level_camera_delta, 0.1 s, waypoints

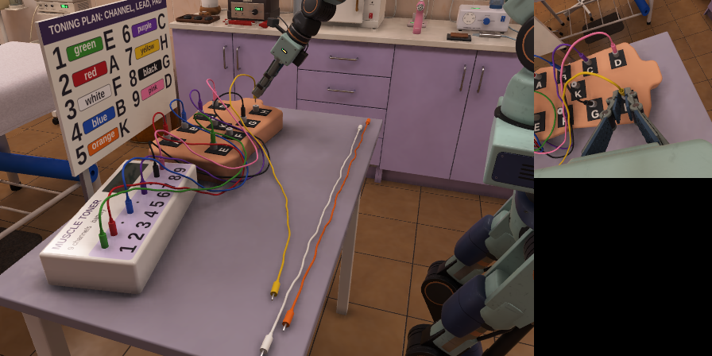R -22 419 1258, -54 82 19, 35 1 94, 10. Base. Camera 549, 0 49 87, 100 1 0

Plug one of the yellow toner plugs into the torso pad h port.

R501512499500500500496 B500500500
